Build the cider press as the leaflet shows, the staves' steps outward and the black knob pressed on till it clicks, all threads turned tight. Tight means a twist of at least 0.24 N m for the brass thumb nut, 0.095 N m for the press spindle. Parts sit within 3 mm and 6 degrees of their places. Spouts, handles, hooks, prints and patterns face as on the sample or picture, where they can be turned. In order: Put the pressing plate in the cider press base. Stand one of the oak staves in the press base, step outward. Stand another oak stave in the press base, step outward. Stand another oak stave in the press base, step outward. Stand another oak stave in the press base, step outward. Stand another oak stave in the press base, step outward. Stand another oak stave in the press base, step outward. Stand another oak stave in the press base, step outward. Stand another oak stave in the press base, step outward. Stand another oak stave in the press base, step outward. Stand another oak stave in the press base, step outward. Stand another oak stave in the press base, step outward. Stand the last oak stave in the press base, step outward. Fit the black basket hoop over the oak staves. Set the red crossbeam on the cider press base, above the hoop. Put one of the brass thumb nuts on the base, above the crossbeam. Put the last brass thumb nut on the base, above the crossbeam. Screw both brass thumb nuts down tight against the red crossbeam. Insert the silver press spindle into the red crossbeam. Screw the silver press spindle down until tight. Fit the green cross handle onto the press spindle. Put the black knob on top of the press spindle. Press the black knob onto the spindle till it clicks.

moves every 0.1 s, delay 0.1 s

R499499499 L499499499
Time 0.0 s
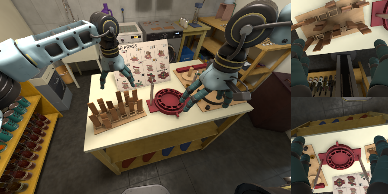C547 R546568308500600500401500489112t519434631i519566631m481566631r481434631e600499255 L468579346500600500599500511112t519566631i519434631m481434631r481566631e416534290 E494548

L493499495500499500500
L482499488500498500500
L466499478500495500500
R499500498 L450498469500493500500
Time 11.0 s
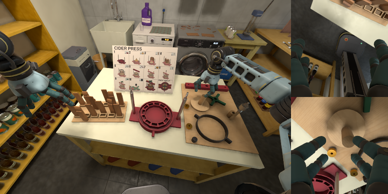C547 R582612366500600500568500426043t519470631i519530631m481530631r481470631e602558291 L414577313500600500593500536112t519566631i519434631m481434631r481566631e375541249 E494548

hold
R501499493
R501499486
R502499482
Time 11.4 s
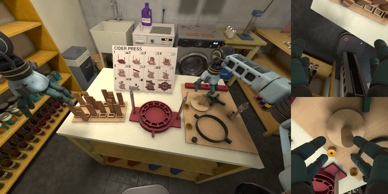C547 R582612366500600500567500426044t519470631i519530631m481530631r481470631e602558291 L414577313500600500593500536112t519566631i519434631m481434631r481566631e375541249 E494548

R502499481
R501499486
hold
hold
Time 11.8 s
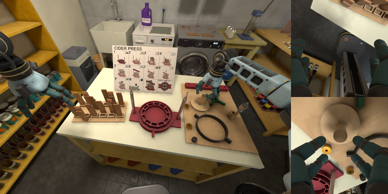C547 R583612360500600500567500426044t519470631i519530631m481530631r481470631e607557287 L414577313500600500593500536112t519566631i519434631m481434631r481566631e375541249 E494548

hold
hold
hold
R500509499
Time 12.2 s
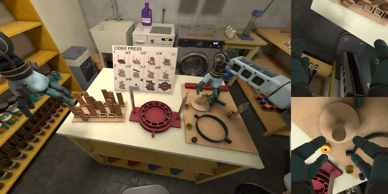C547 R583612360500600500567500426044t519470631i519530631m481530631r481470631e607557286 L414577313500600500593500536112t519566631i519434631m481434631r481566631e375541249 E494548

R500519500499500500500
R500527500
R500528500
R500520499
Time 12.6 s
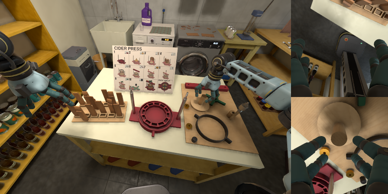C547 R583618360500600499567499426044t519470631i519530631m481530631r481470631e606559287 L414577313500600500593500536112t519566631i519434631m481434631r481566631e375541249 E494548

hold
hold
Rt500506500i500494500m500494500r500506500
Rt500512500i500488500m500488500r500512500
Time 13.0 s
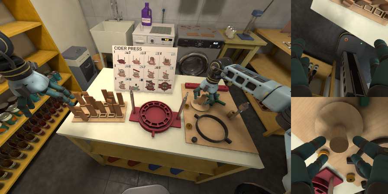C547 R583622360500600499567499426043t519470631i519530631m481530631r481470631e606561287 L414577313500600500593500536112t519566631i519434631m481434631r481566631e375541249 E494548

Rt500512500i500488500m500488500r500512500
Rt500512500i500488500m500488500r500512500
Rt500501499i500498499m500498499r500502499
Rt500508496i500485494m500489495r500511495
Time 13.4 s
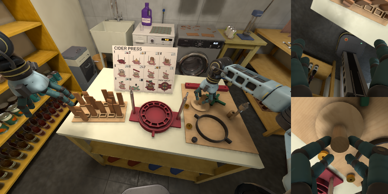C547 R583622360500600499568499426024t519481632i519521632m481517631r481483631e606561287 L414577313500600500593500536112t519566631i519434631m481434631r481566631e375541249 E494548

Rt500515492i500473487m500479489r500521489
Rt500520491i500469484m500475486r500525486
Rt500519492i500471485m500483490r500517490
Rt500521492i500468484m500485492r500515492
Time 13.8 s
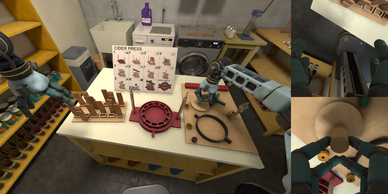C547 R583622360500600499568499426022t519481630i519519631m481505625r481495625e606561287 L414577313500600500593500536112t519566631i519434631m481434631r481566631e375541249 E494548

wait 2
R499486499
R496473499
R480462502501499500500
R460462504500497500500
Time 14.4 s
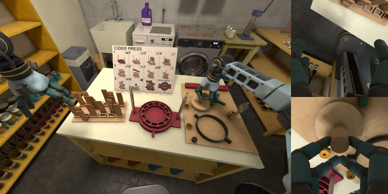C547 R582617360500600499567499426022t519481630i519519631m481505626r481495626e606560287 L414577313500600500593500536112t519566631i519434631m481434631r481566631e375541249 E494548

R439472506500496500500
R426483507500496500500
R419492503500496500500
R417495497500496500500
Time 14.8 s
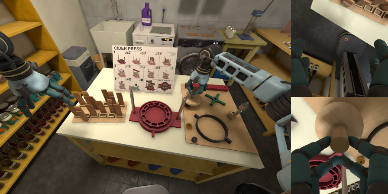C547 R563609362500600499570499429022t519481630i519519631m481505626r481495626e600558293 L414577313500600500593500536112t519566631i519434631m481434631r481566631e375541249 E494548

R419496485500495500500
R422496473500495500500
R427496461500495501500
R432496453500496501500
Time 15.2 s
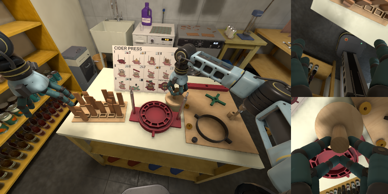C547 R537608358501600499574499433022t519481630i519519631m481505626r481495626e589559300 L414577312500600500593500536112t519566631i519434631m481434631r481566631e375541249 E494548

R437496448500496501500e481502508
R443498448500496501500e482501507
R457506458
R473514472
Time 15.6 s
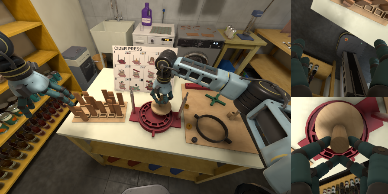C547 R516607342500600500577500436022t519481630i519519631m481505626r481495626e583560303 L414577313500600500593500536112t519566631i519434631m481434631r481566631e375541249 E494548

R488514486499499500500
hold
hold
hold
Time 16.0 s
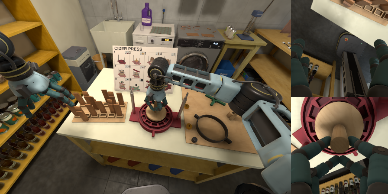C547 R511611337500600500578499437022t519481630i519519631m481505626r481495626e580562304 L414577313500600500593500536112t519566631i519434631m481434631r481566631e375541249 E494548

hold
hold
R501500499
hold
R502501499
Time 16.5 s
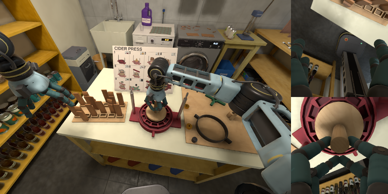C547 R511611337500600499578499437022t519481630i519519631m481505626r481495626e580562304 L414577313500600500593500536112t519566631i519434631m481434631r481566631e375541249 E494548

R502500499
hold
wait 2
R501501500
R500502500
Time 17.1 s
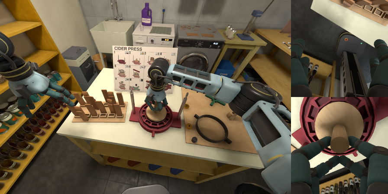C547 R511612337500600499578499437022t519481630i519519631m481505626r481495626e580562304 L414577313500600500593500536112t519566631i519434631m481434631r481566631e375541249 E494548

R500504500
R500504500
R500505500
R500505500
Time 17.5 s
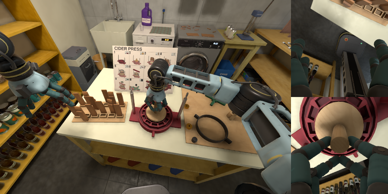C547 R511613338500600499578499437022t519481630i519519631m481505626r481495626e580562304 L414577313500600500593500536112t519566631i519434631m481434631r481566631e375541249 E494548

R500505499
R501505499
R501506499
R501506499
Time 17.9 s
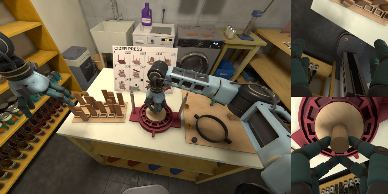C547 R511615338500600499578499437022t519481630i519519631m481505626r481495626e579563304 L414577313500600500593500536112t519566631i519434631m481434631r481566631e375541249 E494548

R501506499
R501506499
R501506499
R501506499
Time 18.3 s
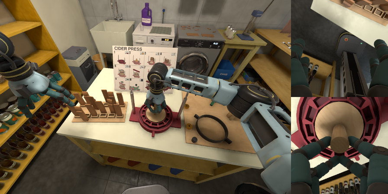C547 R511617338500600499578499437022t519481630i519519631m481505626r481495626e579564304 L414577313500600500593500536112t519566631i519434631m481434631r481566631e375541249 E494548

R501506498
R501505498
R501503499
hold
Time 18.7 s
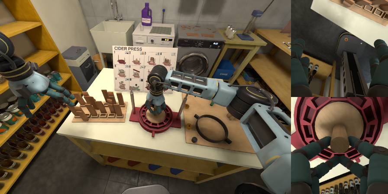C547 R511620338500600499578499437022t519481630i519519631m481505626r481495626e579565303 L414577313500600500593500536112t519566631i519434631m481434631r481566631e375541249 E494548

R501499499
hold
hold
hold
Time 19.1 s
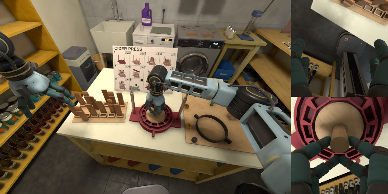C547 R511620338500600500578499437022t519481630i519519631m481505626r481495626e579565304 L414577313500600500593500536112t519566631i519434631m481434631r481566631e375541249 E494548

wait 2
Rt500514495i500476490m500489494r500511494
Rt500504499i500493498m500497499r500503499
Rt500499500i500501500m500501500r500499500
Rt500497500i500503500m500503500r500497500
Rt500495500i500505500m500507501r500493501
Rt500488500i500511500m500517503r500483503
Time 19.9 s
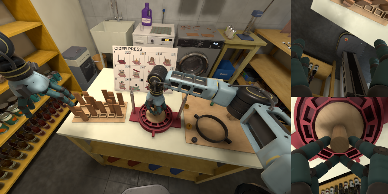C547 R511619338500600499578499437027t519479631i519522631m481508626r481492626e579565303 L414577313500600500593500536112t519566631i519434631m481434631r481566631e375541249 E494548

Rt500491500i500509500m500518504r500482504
Rt500495500i500505500m500516503r500484503
Rm500510502r500490502
Rm500506501
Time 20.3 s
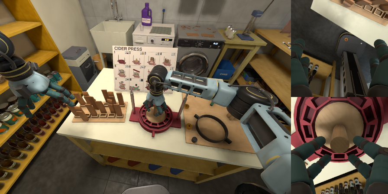C547 R511619338500600499578499437045t519469631i519530631m481525630r481474630e579565303 L414577313500600500593500536112t519566631i519434631m481434631r481566631e375541249 E494548

R501497499r500497501
R501487499
R501473499
R501454500500501500500r500499500
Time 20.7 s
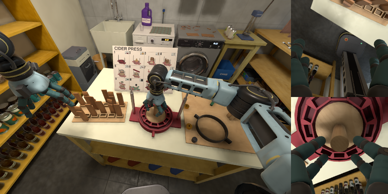C547 R511618338500600499578499437044t519470631i519530631m481529631r481471631e579565303 L414577313500600500593500536112t519566631i519434631m481434631r481566631e375541249 E494548

R505442504499502500500
R517441517499506500500
R531449531500511500500
R547462540500516500500
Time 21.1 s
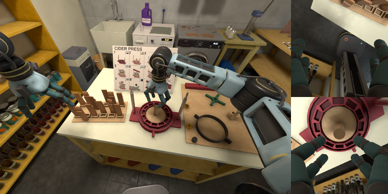C547 R513600341500600499575499434044t519470631i519530631m481530631r481470631e580558305 L414577313500600500593500536112t519566631i519434631m481434631r481566631e375541249 E494548

R559474541500519500500
R568481532500521500500
R575483522501523500500
R578483511501524499500
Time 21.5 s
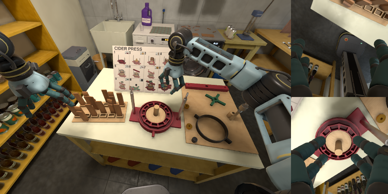C547 R532591353499600498560499420044t519470631i519530631m481530631r481470631e585553303 L414577313500600500593500536112t519566631i519434631m481434631r481566631e375541249 E494548

R580483505501524499500
R580484500500524499500
R579484498500524500500
R579484495500523500500
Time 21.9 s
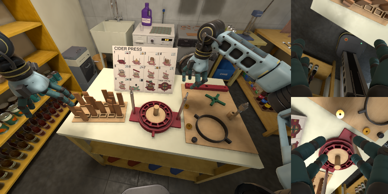C547 R558586356499600500536500407044t519470631i519530631m481530631r481470631e598551295 L414577313500600500593500536112t519566631i519434631m481434631r481566631e375541249 E494548

R579484494500523499500
R577485493500523499500
R573485492500522499500
R560488493500518499500
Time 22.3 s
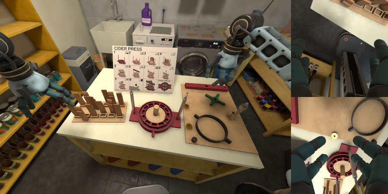C547 R584581354499600500510500400044t519470631i519530631m481530631r481470631e608549286 L414577313500600500593500536112t519566631i519434631m481434631r481566631e375541249 E494548

R544491494500513499500
R525495496
R511497498
hold
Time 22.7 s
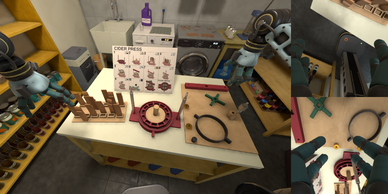C547 R598578353499600500496500400044t519470631i519530631m481530631r481470631e612548281 L414577313500600500593500536112t519566631i519434631m481434631r481566631e375541249 E494548

hold
hold
R499499499500500500500
hold
B500497494
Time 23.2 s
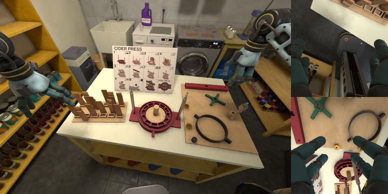C547 R598578353500600500495500400044t519470631i519530631m481530631r481470631e612548281 L414577313500600500593500536112t519566631i519434631m481434631r481566631e375541249 E494548

B501489479
B502479461
R505502499 B502474452
B501476456
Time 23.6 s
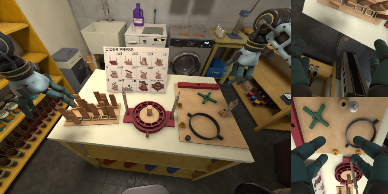C547 R599577353500600500495500400044t519470631i519530631m481530631r481470631e611548284 L415578313501600500593499536112t519566631i519434631m481434631r481566631e375541247 E494548

B501484472
hold
hold
hold
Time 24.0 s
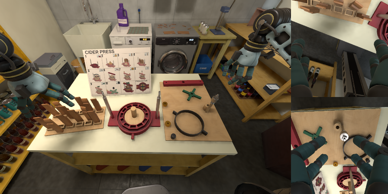C547 R597578352499600500495500400044t519470631i519530631m481530631r481470631e610548281 L413577312499600500593501536112t519566631i519434631m481434631r481566631e372541249 E494548

hold
hold
hold
hold
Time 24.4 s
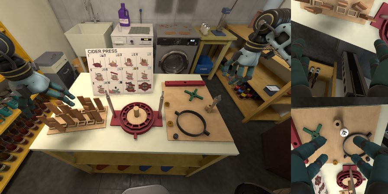C547 R598578353499600499495499400044t519470631i519530631m481530631r481470631e612548281 L414577313500600500593500536112t519566631i519434631m481434631r481566631e375541249 E494548

hold
hold
hold
hold
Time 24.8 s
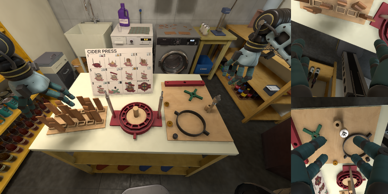C547 R598578353500600500495500400044t519470631i519530631m481530631r481470631e612548282 L414577313500600500593500536112t519566631i519434631m481434631r481566631e375541249 E494548

hold
L506506503500491500500t500494500i500506500m500506500r500494500
L512514508500480500500t500488500i500512500m500512500r500488500
L522526516500465500500t500488500i500512500m500512500r500488500
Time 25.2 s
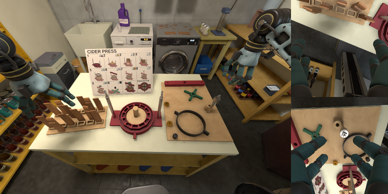C547 R598578353499600500495500400044t519470631i519530631m481530631r481470631e612548282 L415578313500600500592500540110t519563631i519437631m481437631r481563631e375541249 E494548

L530534523500452500500t500489500i500511500m500511500r500489500
L538541528500442500500t500489500i500511500m500511500r500489500
L541545530500437500500t500489500i500511500m500511500r500489500e521505540
L541545529501437500500t500489500i500511500m500511500r500489500e523506539
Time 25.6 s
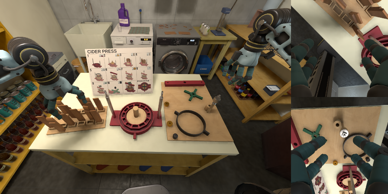C547 R598578353500600500495500400044t519470631i519530631m481530631r481470631e612548281 L424589321500600499559501581081t519548631i519451631m481451631r481549631e378542258 E494548

L538543527501441500500t500489500i500511500m500511500r500489500e524507536
L531535522501451500500t500489500i500511500m500511500r500489500
L523526515501464500500t500488500i500511500m500511500r500489500
L513515509501478500500t500488500i500512500m500512500r500488500
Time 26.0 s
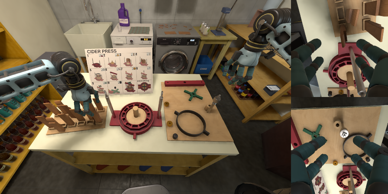C547 R598578353499600500495500400044t519470631i519530631m481530631r481470631e612548281 L436602330500600499499501600055t519534631i519463631m481463631r481537631e386544270 E494548

Lt500487500i500512500m500512500r500488500
Lt500489500i500513500m500513500r500487500
Lt500494500i500508500m500508500r500492500
Lt500497500i500506500m500506500r500494500
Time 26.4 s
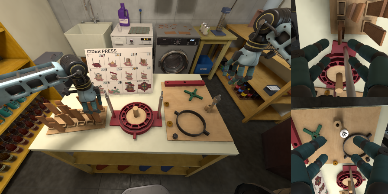C547 R598578353499600500495500400044t519470631i519530631m481530631r481470631e612548281 L439605332500600499485501599027t519520631i519477632m481477632r481523632e389545274 E494548

Lt500496499i500505499m500505499r500495499
Lt500492497i500511496m500511496r500489496
Lt500500499i500502500m500502500r500498500
L499499498t500502501
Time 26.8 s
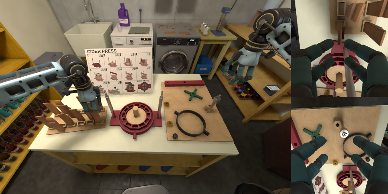C547 R598578353499600500495500400044t519470631i519530631m481530631r481470631e612548281 L439605332500600500485500599013t519514630i519485630m481485630r481515630e389545274 E494548

L498499498
Lt500502501
Li500499500m500499500r500501500
hold
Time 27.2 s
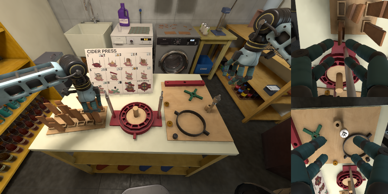C547 R598578353499600500495500400044t519470631i519530631m481530631r481470631e612548281 L438605331500600500485500599019t519518631i519483631m481483631r481517631e388545273 E494548

hold
L500508500500501499500
L500516500t500495500i500505500m500505500r500495500
L500523500
L499523500t500495500i500505500m500505500r500495500
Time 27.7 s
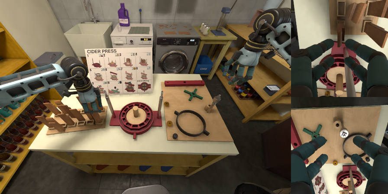C547 R598578353499600500495500400044t519470631i519530631m481530631r481470631e612548281 L438608332500600499486501599015t519516631i519484631m481484631r481516631e389546274 E494548

L499516499t500494500i500505500m500505500r500495500
Lt500495500i500505500m500505500r500495500
Lt500494500i500505500m500505500r500495500
Lt500500499i500500499m500505500r500495500
